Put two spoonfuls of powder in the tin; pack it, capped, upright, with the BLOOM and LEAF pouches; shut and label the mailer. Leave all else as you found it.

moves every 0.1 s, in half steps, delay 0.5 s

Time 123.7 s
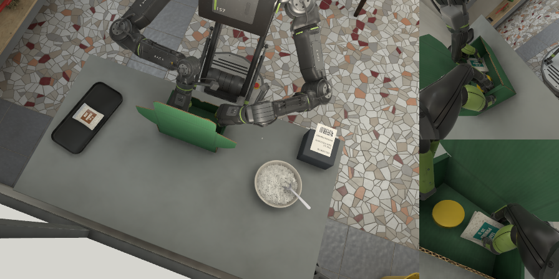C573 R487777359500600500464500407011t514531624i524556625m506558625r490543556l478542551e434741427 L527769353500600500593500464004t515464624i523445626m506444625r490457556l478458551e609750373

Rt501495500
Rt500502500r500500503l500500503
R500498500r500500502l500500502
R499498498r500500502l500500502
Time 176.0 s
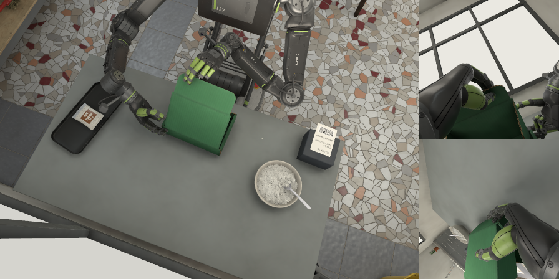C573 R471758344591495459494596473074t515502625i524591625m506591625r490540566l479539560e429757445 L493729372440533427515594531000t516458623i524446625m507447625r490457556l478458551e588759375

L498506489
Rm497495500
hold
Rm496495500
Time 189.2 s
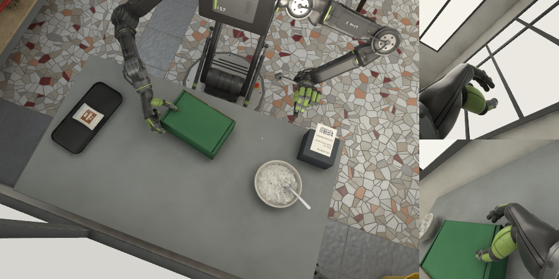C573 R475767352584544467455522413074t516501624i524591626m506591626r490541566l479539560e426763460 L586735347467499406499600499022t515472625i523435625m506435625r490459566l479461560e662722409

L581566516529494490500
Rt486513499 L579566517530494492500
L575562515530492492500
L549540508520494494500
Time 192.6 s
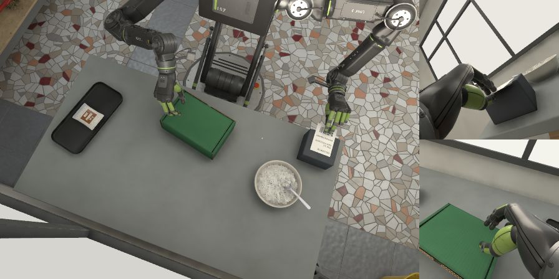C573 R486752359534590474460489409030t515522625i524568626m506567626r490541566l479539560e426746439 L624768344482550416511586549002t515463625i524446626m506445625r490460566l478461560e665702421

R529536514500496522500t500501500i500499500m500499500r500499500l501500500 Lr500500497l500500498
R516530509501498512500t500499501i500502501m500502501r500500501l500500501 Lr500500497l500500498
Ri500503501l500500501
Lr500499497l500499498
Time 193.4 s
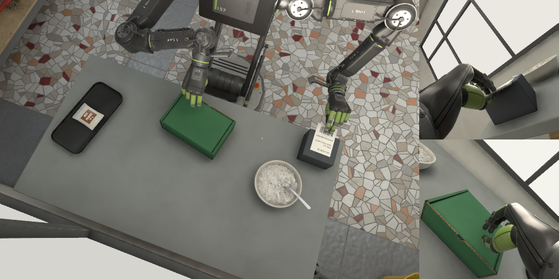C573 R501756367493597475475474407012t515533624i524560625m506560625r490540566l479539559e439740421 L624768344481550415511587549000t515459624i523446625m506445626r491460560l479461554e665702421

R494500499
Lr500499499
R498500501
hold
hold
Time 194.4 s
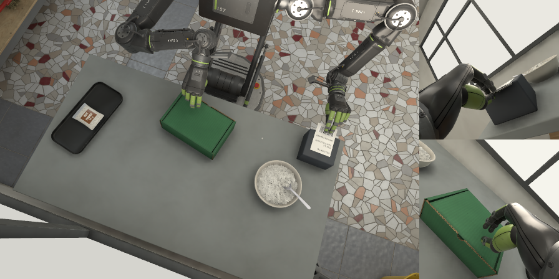C573 R501757366493597475475474407014t515532625i524561626m506562626r490540566l479539560e439740421 L624768344481550415511587549000t515459624i523446625m506445625r490458556l478459551e665702421

R438488513 L501408509499502498500
R437488511 L483396497
R442490510 L462406490500504500500
R464494507 L433438480500510500500t500493498i499505498m500504499l500499500
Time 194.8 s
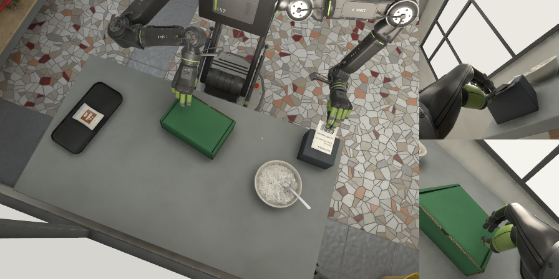C573 R490755368493597476476475406014t515532625i524561626m506562626r490540566l479539560e432739428 L625766348482551416511586549000t515459624i523446625m506447625r490458556l478459551e665699422

R488498503 L412472470500514500500
L404492461500516500500
L400500459500516500500
L398500460498514501500
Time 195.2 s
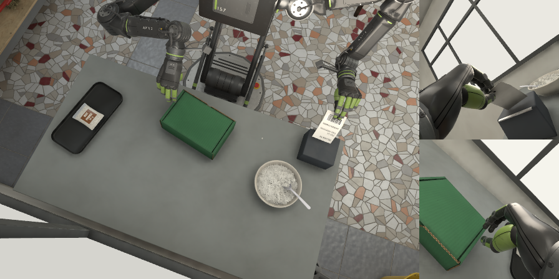C573 R476753371493597476476475406014t515532625i524561626m506562626r490540566l479539560e421736441 L622745349481550416512586549000t515459624i523446625m506448625r490458556l478459551e660681434

L398500463498514501500
R497498502 L397500466500514500500
L397500468500514500500
R498498501 L396502471498514501500
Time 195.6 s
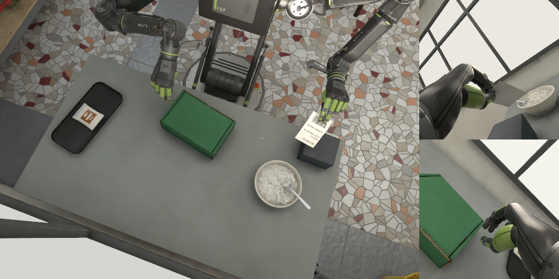C573 R475753371493597476476475406014t515532625i524561626m506562626r490540566l479539560e420736442 L602742341472551419517586548000t515459624i523447625m506448625r490457556l478458551e663689428

L397502476498516501500
L395502484500518500500
L400502491499520498500
L417502495499526498500t499493497
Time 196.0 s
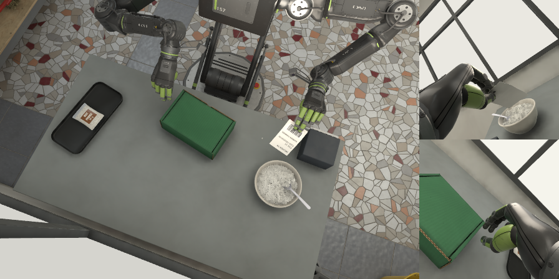C573 R475752371493597476476475406014t515532625i524561626m506562626r490540566l479539560e420736442 L583743334464551422521586546000t515459624i523447625m506448625r490457556l478458551e664703418

L435500500500534500500
L446500502498538501500
L448500506498538501500
L448502509500538500500
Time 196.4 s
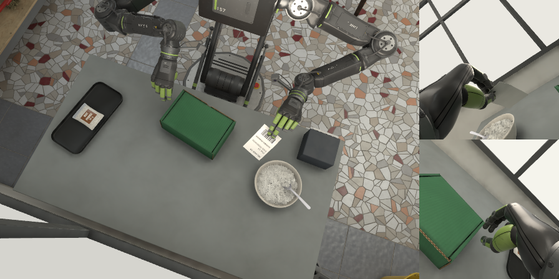C573 R475752371493597476476475406014t515532625i524561626m506562626r490540566l479539560e420736442 L558743330453551428528586543000t515459624i523447625m506448625r490457556l478458551e657730403

L447500511500538500500
L450500512500538500500
L454502514502536499500
L456504517502536499500e433584494
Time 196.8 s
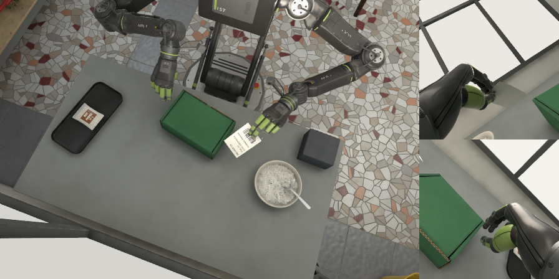C573 R475752371493597476476475406014t515532625i524561626m506562626r490540566l479539560e420736442 L546744330438550440536586535000t515459624i523447625m506448625r490457556l478458551e654735399

L453500520500538500500
L452500522500538500500
L452498525500538500500
L452500525500538500500
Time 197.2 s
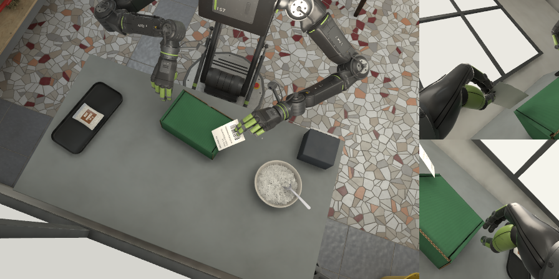C573 R475753371493597476476475406014t515532625i524561626m506562626r490540566l479539560e420736442 L533744333422551463546586522000t515459624i523447625m506448625r490457556l478458551e643753397

L451500524501538502500
L452500522501538502500
L452500522500538500500
L450498522500538500500
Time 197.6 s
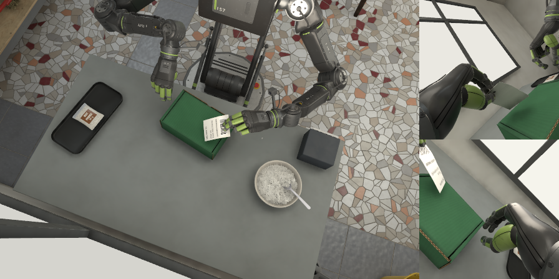C573 R475753371493597476476475406014t515532625i524561626m506562626r490540566l479539560e420736442 L524745338416551483550586511000t515459624i523447625m506448625r490457556l478458551e632763394

L450498522500538500500
L451500524500538500500
L454500521500534500500
L471498515500522500500
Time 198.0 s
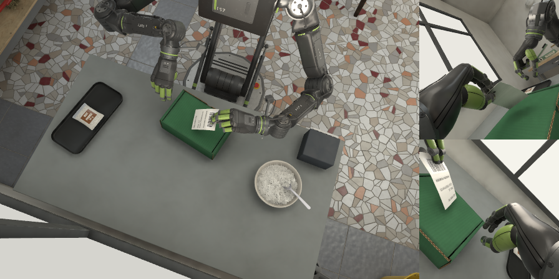C573 R475753371493597476476475406014t515532625i524561626m506562626r490540566l479539560e420736442 L512745344414550511550587495000t515459624i523447625m506448625r490457556l478458551e615765385

hold
L502498503
hold
hold
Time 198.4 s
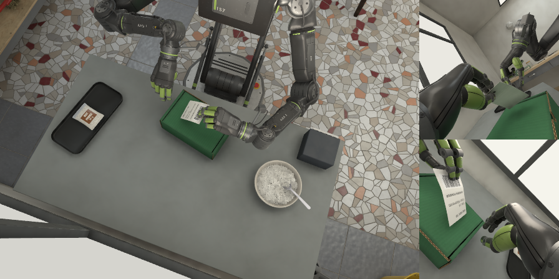C573 R475753371493597476476475406014t515532625i524561626m506562626r490540566l479539560e420736442 L503746349419550532547587483000t515459624i523447625m506448625r490457556l478458551e603763379

hold
Lt498493498i500503499m500504498
L504500502
R504498502
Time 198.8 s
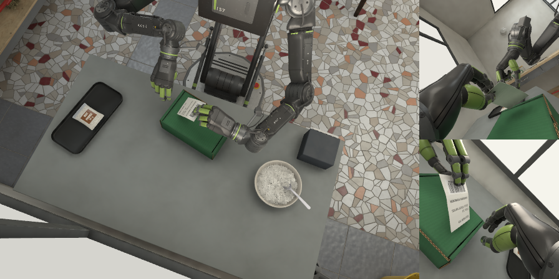C573 R475752371493597476476475406014t515532625i524561626m506562626r490540566l479539560e420736442 L500745350421550537546587480000t515459624i523447625m506448625r490457556l478458551e597761377

L504498502
hold
hold
hold
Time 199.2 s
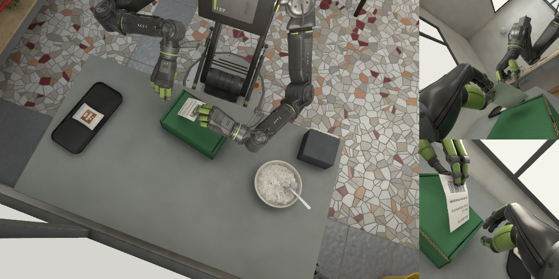C573 R475753371493597476476475406014t515532625i524561626m506562626r490540566l479539560e420736442 L500746350421550537546587480000t515459624i524447625m506448625r490457556l478458551e598761377

hold
hold
hold
L504510499497488499500
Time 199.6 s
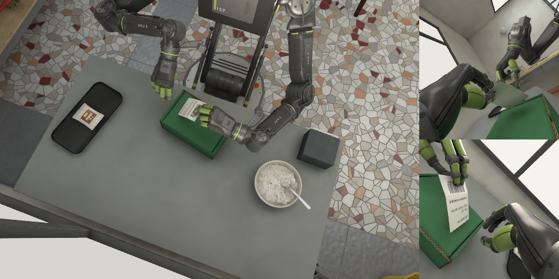C573 R475753371493597476476475406014t515532625i524561626m506562626r490540566l479539560e420736442 L501746350421550536546587480000t515459624i524447625m507448625r490457556l478458551e598761377

L509522496496480498500
L514530493497484495500e521520517
R503498501 L515530490497494495500e508510509
R514502488 L515532490497500492500e506500501
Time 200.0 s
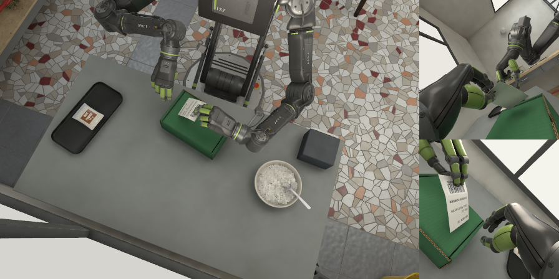C573 R475753371493597476476475406014t515532625i524561626m506562626r490540566l479539560e420736442 L501746350421550536546587480000t515459624i524447625m507448625r490457556l478458551e598761377

R526506475 L517530489495500489500
R535508469 L516528492495500486500t499492497i499504499
R538508470 L514524493494500484500
R538508470 L513522494494500484500
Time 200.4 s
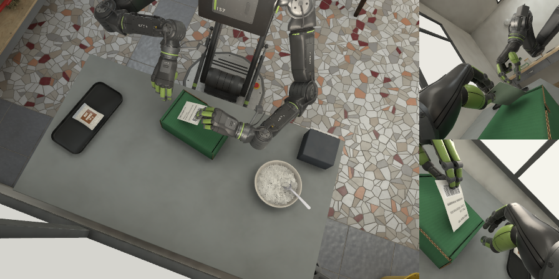C573 R475753371493597476476475406014t515532625i524561626m506562626r490540566l479539560e420736442 L503751349419553527550585483000t515459624i524447625m507448625r490457556l478458551e602764380

R536510471 L511520495494500484500
R533512473 L508512497498500489500
R530516477
R527520482
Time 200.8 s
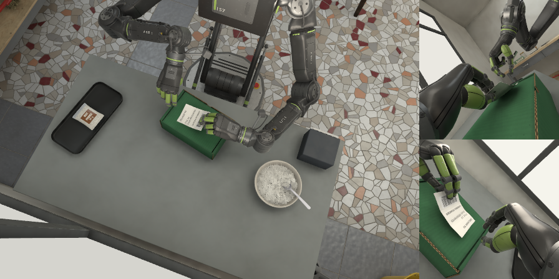C573 R481754366493597476476475406014t515532625i524561626m506562626r490540566l479539560e424737436 L506758346424560526557580480000t515459624i524447625m507448625r490457556l478458551e604763380

R524522486
R514514493e512504492
R504504499e499494498
Re496494501
